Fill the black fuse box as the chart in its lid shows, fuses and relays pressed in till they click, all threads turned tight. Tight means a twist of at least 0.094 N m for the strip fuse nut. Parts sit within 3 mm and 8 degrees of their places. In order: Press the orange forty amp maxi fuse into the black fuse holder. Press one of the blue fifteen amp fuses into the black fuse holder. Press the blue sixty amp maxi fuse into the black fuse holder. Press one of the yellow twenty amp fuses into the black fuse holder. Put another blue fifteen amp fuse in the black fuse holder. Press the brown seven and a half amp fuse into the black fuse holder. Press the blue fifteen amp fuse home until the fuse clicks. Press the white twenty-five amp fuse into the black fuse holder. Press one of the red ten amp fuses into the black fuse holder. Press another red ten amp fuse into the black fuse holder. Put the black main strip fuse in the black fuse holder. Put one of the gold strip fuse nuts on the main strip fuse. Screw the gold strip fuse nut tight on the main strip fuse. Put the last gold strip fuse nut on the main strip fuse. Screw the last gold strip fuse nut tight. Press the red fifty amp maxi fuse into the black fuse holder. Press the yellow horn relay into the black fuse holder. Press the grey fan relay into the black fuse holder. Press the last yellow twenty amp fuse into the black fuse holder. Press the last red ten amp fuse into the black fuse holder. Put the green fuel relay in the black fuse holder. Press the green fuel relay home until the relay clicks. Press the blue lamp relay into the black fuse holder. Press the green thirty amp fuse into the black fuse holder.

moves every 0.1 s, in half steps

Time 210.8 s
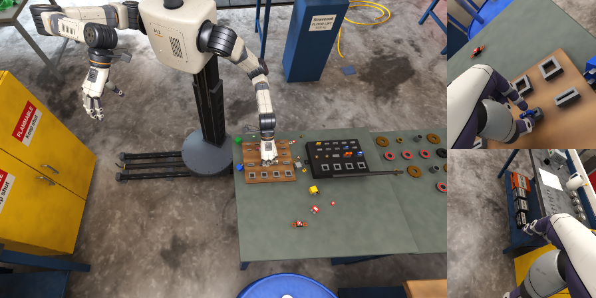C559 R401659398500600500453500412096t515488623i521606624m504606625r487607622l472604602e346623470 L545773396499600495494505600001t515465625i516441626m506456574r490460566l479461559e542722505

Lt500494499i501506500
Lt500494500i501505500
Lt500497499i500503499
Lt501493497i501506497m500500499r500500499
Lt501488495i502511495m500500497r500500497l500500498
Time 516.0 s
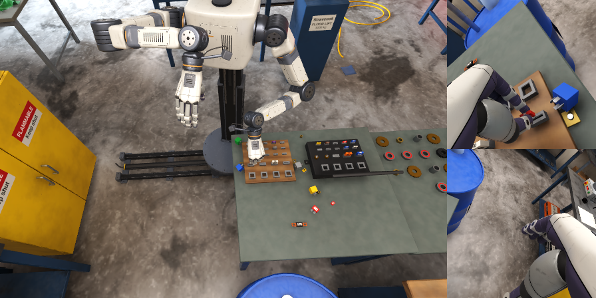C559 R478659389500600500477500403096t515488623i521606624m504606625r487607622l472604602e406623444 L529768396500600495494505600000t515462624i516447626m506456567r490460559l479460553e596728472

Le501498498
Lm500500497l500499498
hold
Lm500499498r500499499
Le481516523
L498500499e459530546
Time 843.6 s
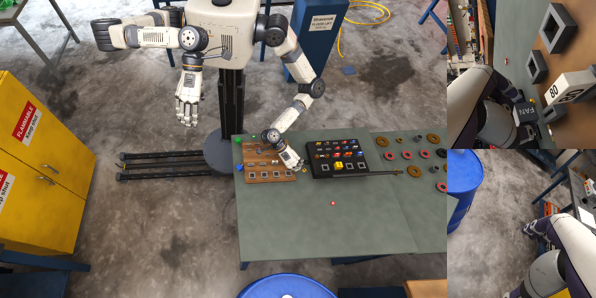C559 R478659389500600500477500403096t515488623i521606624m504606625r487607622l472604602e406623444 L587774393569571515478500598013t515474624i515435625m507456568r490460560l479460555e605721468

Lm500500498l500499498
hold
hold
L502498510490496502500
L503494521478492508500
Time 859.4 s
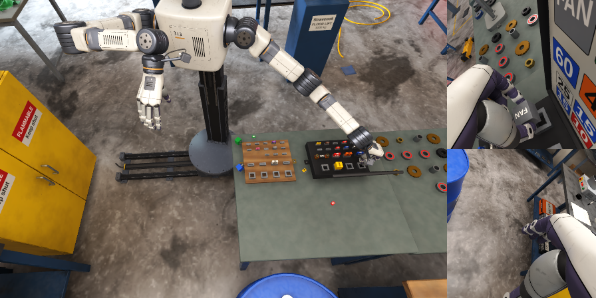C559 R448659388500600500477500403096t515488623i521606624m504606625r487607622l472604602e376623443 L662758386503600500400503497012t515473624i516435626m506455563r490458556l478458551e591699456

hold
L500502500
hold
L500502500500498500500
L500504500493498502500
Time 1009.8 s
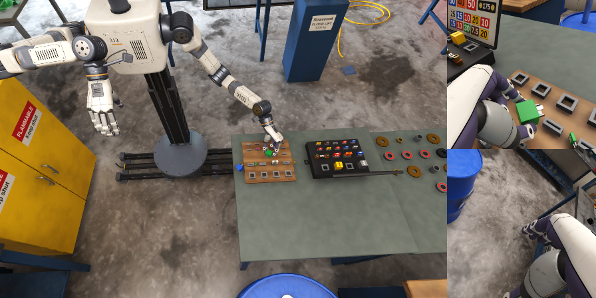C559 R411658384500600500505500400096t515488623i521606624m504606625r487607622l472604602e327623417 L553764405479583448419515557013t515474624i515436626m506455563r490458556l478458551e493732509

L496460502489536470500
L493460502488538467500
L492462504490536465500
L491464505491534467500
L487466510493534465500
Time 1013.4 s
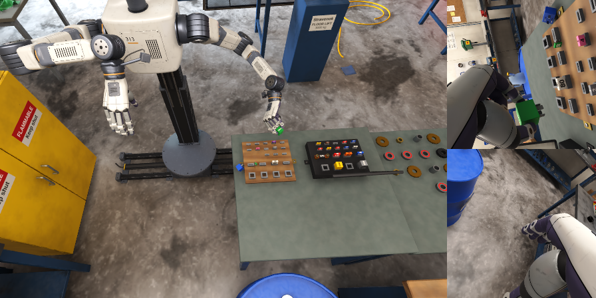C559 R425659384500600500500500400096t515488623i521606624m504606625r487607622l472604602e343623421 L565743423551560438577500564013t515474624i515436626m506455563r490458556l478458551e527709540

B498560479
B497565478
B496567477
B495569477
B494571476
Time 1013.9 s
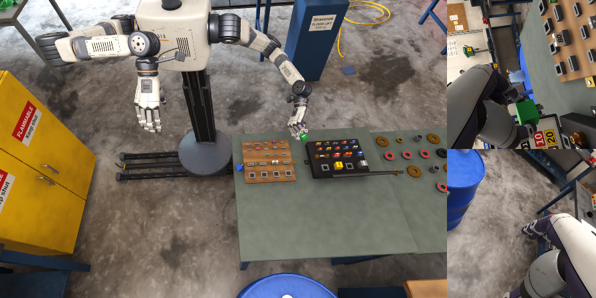C559 R449658385500600500492500400096t515488623i521606624m504606625r487607622l472604602e370623429 L592744412546560434582500557013t515474624i515436626m506455563r490458556l478458551e563709532

B492571476
B491569477
B490566478
B490562479
B490556480
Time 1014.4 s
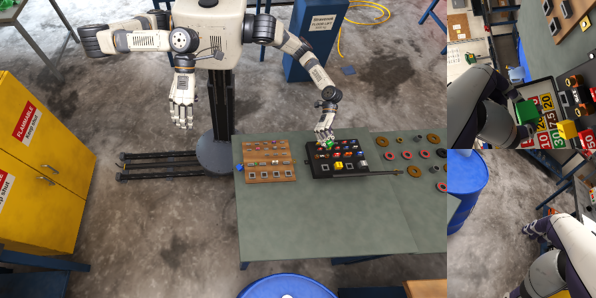C559 R475658387500600500483500401096t515488623i521606624m504606625r487607622l472604602e400623437 L620744402540560431587500550013t515474624i515436626m506455563r490458556l478458551e601709524

B490550482
B491543485
B492536488
B493527490
B495519493
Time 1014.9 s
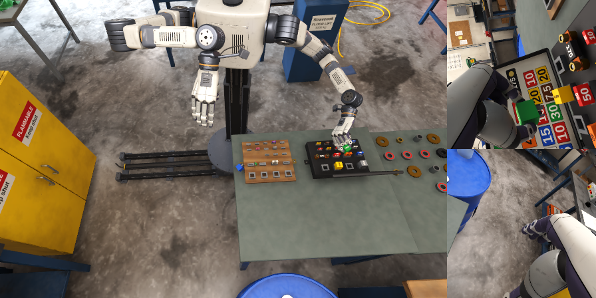C559 R491658389500600500478500402096t515488623i521606624m504606625r487607622l472604602e418623443 L636744396536560429589500545013t515474624i515436626m506455563r490458556l478458551e624709518

B498511496
hold
hold
hold
hold
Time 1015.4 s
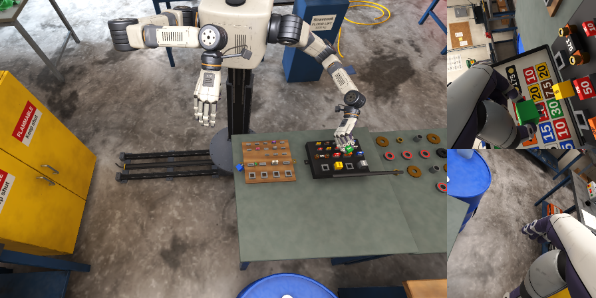C559 R492659389500600500477500403096t515488623i521606624m504606625r487607622l472604602e420623443 L637744395536560428589500545013t515474624i515436626m506455563r490458556l478458551e626709518

hold
hold
hold
hold
hold
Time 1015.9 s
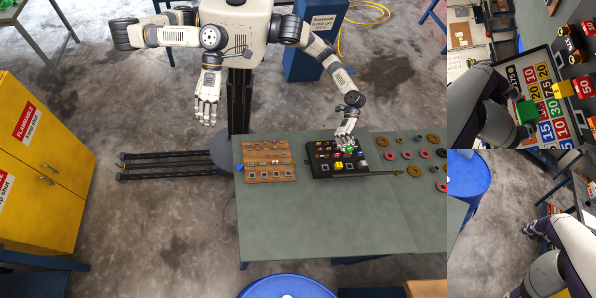C559 R492659389500600500477500403096t515488623i521606624m504606625r487607622l472604602e420623443 L637744395536560428589500545013t515474624i515436626m506455563r490458556l478458551e626709518

hold
L511514493502512501500
L521528484504524501500
L528536476503532500500
L529538475500534500500
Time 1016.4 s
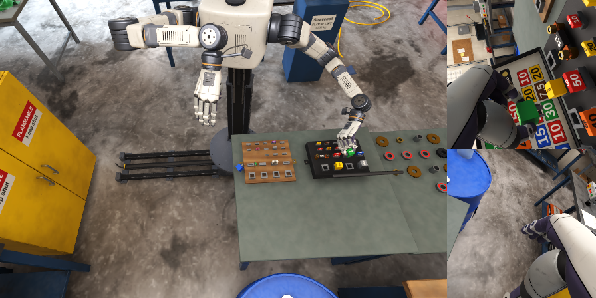C559 R492658389500600500477500403096t515488623i521606624m504606625r487607622l472604602e420623443 L640748392525561425595500531013t516474624i515436626m506455563r490458556l478458551e629710510

L528538476500534500500
L525538479500534500500
L523540482498528499500
L517540486497520500500
L509526492498512499500
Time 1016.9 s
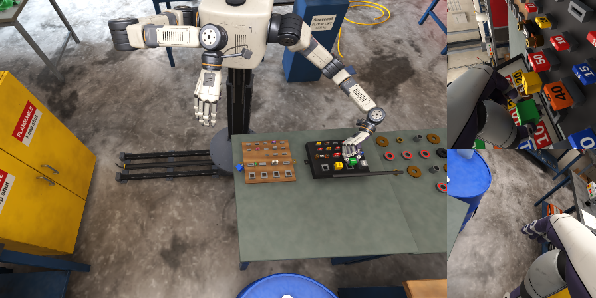C559 R492658389500600500477500403096t515488623i521606624m504606625r487607622l472604602e420623443 L646759387503560420600500504013t516474624i515436626m506455563r490458556l478458551e631712493

hold
hold
hold
hold
L503510500
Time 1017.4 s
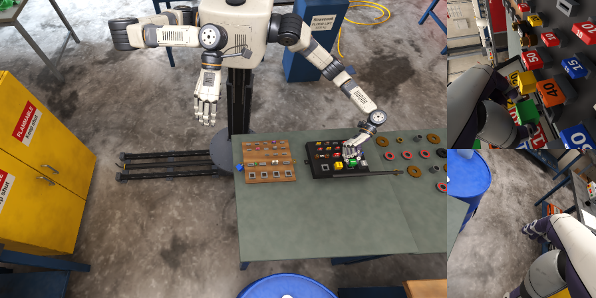C559 R492658389500600500477500403096t515488623i521606624m504606625r487607622l472604602e420623443 L646760386502560420600499502013t516474624i515436626m506455563r490458556l478458551e631712491

L503518500501502498500
L500522500
L502518501
L499516504
L499510504503500500500
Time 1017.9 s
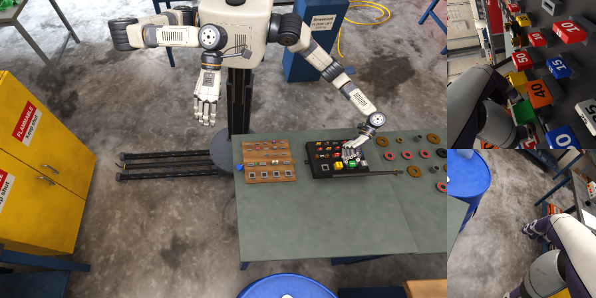C559 R492658389500600500477500403096t515488623i521606624m504606625r487607622l472604602e420623443 L646763386502560420600499501013t514473624i515436626m506455563r490458556l478458551e631713490

hold
hold
L502502501500500500500
L500496500
L500486500e508492506
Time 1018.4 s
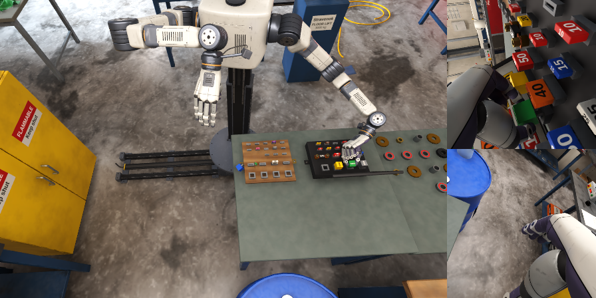C559 R492659389500600500477500403096t515488623i521606624m504606625r487607622l472604602e420623443 L646763386502560420600498501013t515473624i515436626m506455563r490458556l478458551e631713490

L500480500e509488508
L500486500e506492505
hold
L500498500499500502500
hold
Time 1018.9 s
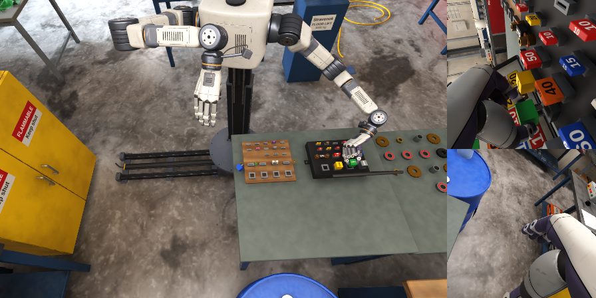C559 R492658389500600500477500403096t515488623i521606624m504606625r487607622l472604602e420623443 L647760386502560420600499501013t515473624i515436626m506455563r490458556l478458551e632711491

hold
L500504500493502499500
L500510500488502498500
L500514500490500499500
L500516500
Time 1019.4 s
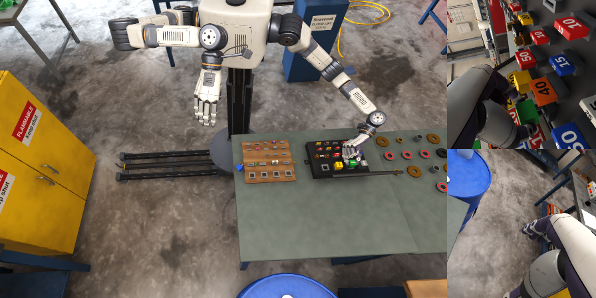C559 R492658389500600500477500403096t515488623i521606624m504606625r487607622l472604602e420623443 L647762386501555417600498501013t515473624i515436626m506455563r490458556l478458551e630714491

L502516501500500500500
L500514503
L500512503503500500500
hold
hold
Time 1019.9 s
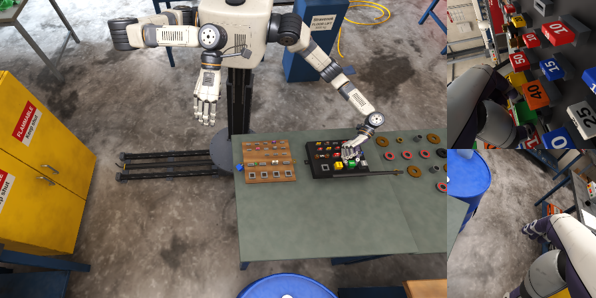C559 R492658389500600500477500403096t515488623i521606624m504606625r487607622l472604602e420623443 L646764386501555416600499501013t513473624i515436626m506455563r490458556l478458551e629714490

Lt505482494i503518494r500499500
L504508501t506472490i505527489m500500501
Lt506469488i506530487
hold
L500512503503500500500m500500499
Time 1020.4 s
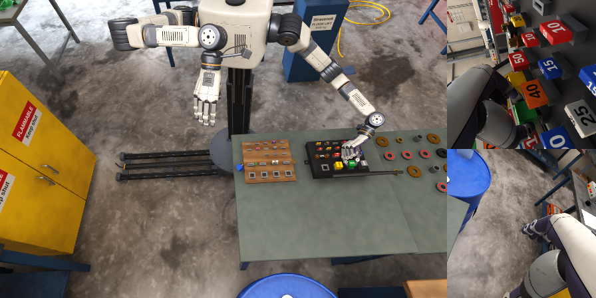C559 R492658389500600500477500403096t515488623i521606624m504606625r487607622l472604602e420623443 L647764386501555417600499501011t514472624i515436626m506455563r490457556l478458551e629714490

L502520504
L502524504
L502526504506500499500
L502526504506500499500
Lt506472490i506532486r500500499
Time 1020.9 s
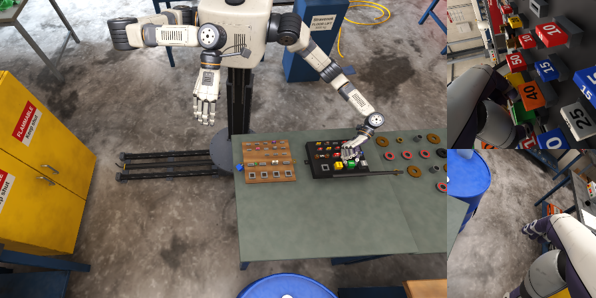C559 R491658389500600500477500403096t515488623i521606624m504606625r487607622l472604602e420623443 L646765386501555417600498501011t511471623i515435626m506455562r490457556l478458551e629715489

hold
hold
L502512501503500500500t506476492i505528489
L501502498500500500500t505483495i504520493
L503500497t501494499i501507499
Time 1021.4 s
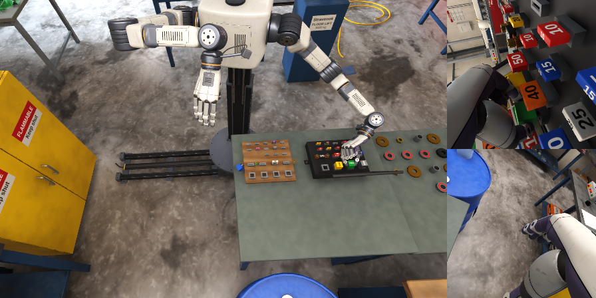C559 R492659389500600500477500403096t515488623i521606624m504606625r487607622l472604602e420623443 L646764386501555416600499501012t513472624i516435626m506455562r490457556l478458551e629715490

L501502498t498501500i499499500
Lt498503500i499497500
Lt498505499i499496499
Lt501506500i500495499m500501505r500500503l500502504
Lt503503500i500497499m500501506r500501504l500501503
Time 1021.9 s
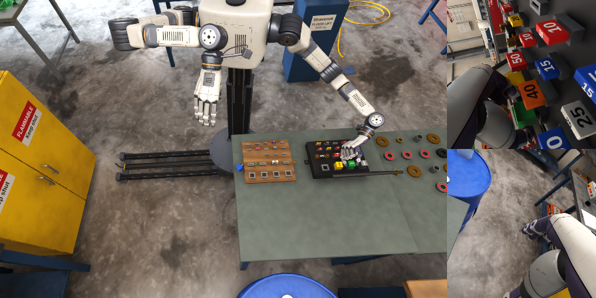C559 R492658389500600500477500403096t515488623i521606624m504606625r487607622l472604602e420623443 L647764386501555416600499501020t512478623i515429625m506456565r490458557l478460553e629715490

Lt503500501m500500506r500502507l501502506
L500498500t502499501m500500506r500501504l501500503
L500482500i500501500m500500502r500499504l500500503
L500468500t501500500m500500502r500500502l500500502
L500466500506494508500m500500502r500500502
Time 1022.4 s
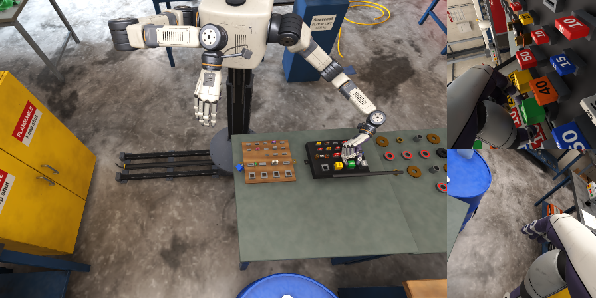C559 R492658389500600500477500403096t515488623i521606624m504606625r487607622l472604602e420623443 L647760386501555417600499501020t514477624i515429625m506456571r490459564l478460558e630714491

L500474500515486520500t501494500i500505500m500500504r500501502l501501502e513484506
L500482497523476529500t501488500i501511500r500501502e513486503
L501488496527470536500t500489500i500511500e510490503
L500490497530466538500t500498499i500503499
L500490497533464535500t500493498i501507498m500500498r500500498l500500499
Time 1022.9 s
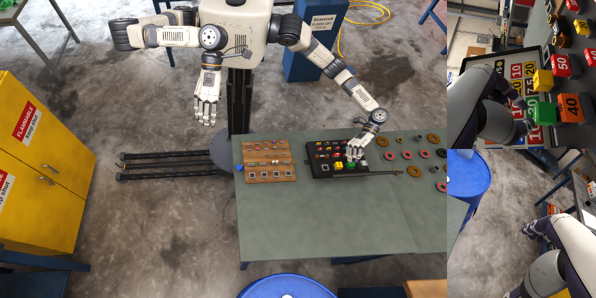C559 R492658389500600500477500403096t515488623i521606624m504606625r487607622l472604602e420623444 L647756386501574432592525529005t515468624i516439625m506456574r490460566l479461559e633711492

L499490494533460533500t500499500i500501500m500501500r499500500l500499500
L500492497531458531500t501494499i501506499m500500499r500500499l500500499
L500492497531456528500t501492498i501509498m500500497r500500497l501500498
L501492496531454526500t500500501i500500501m500500501r500500501l500500501e524464515
L499492494529456521500t499500500i500499500m500500501r500500501l500500501e529454512
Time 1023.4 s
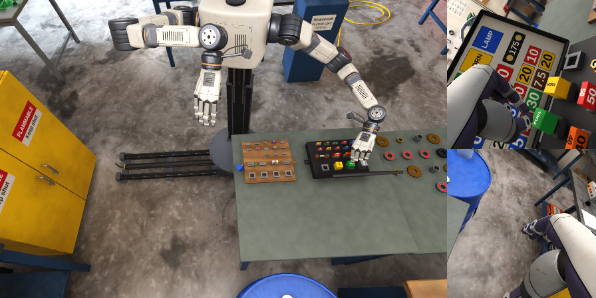C559 R492658389500600500477500403096t515488623i521606624m504606625r487607622l472604602e420623443 L647755386501590457564532570000t516462623i516445624m506457573r490460565l479461558e637704496

L498494496529458519500t499505502i499495502m500500502r500500502l500500502e532448506
L501494496526460516500t499503501
L501494496524462512500t500502501
L500496497522464511500
L500496497521466509500
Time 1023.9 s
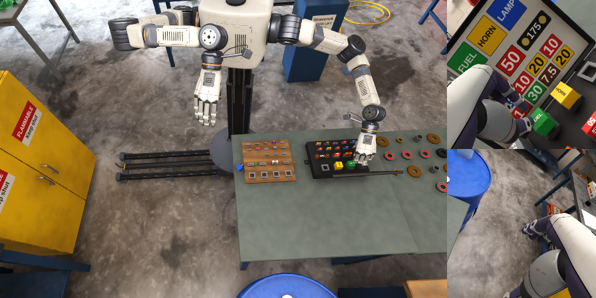C559 R492658389500600500477500403096t515488623i521606624m504606625r487607622l472604602e420623443 L647754386501598479532520593001t515465624i516441626m506456574r490460566l478461560e646689495

L500496497520468507500
L498496496519470505500e516456477
L498496496517470504500e504490485
L501498498517470504500e498508490
L501502498514474502500
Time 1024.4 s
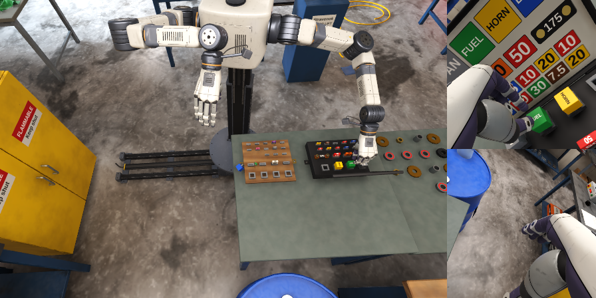C559 R492658389500600500477500403096t515488623i521606624m504606625r487607622l472604602e420623444 L647753385500600495505505600001t515465624i516441626m506456574r490460566l478461560e649681490

L501508498513480500500
L500506497508488499500
hold
L500500500
hold
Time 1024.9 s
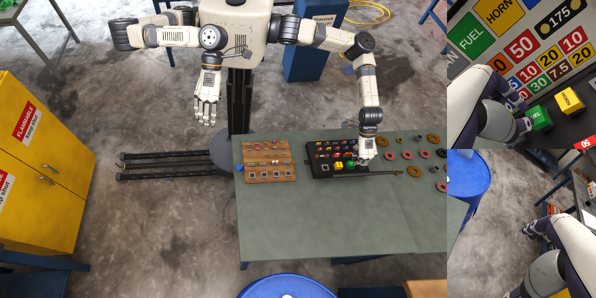C559 R492659389500600500477500403096t515488623i521606624m504606625r487607622l472604602e420623443 L647754385500600500497500600001t515465624i516441626m506456574r490460566l478461560e649680488

L500502500
L500514500499500502500
L500526500
L502532504502500501500
L504530508504500501500
